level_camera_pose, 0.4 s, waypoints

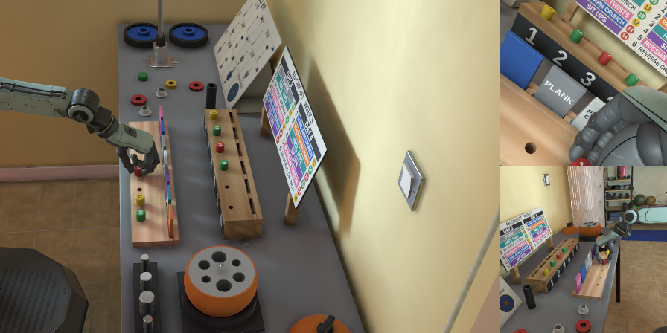R -212 1204 1427, 4 100 0, 99 -4 16, 16, tips 20 37 148, 31 71 150, 8 73 150, -14 48 76. Base. Camera 1254, 5 63 77, 100 -8 0
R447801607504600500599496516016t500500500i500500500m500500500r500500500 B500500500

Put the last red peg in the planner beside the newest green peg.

R448791607504600500599496516001t501513496i499492497m500493497r500501495
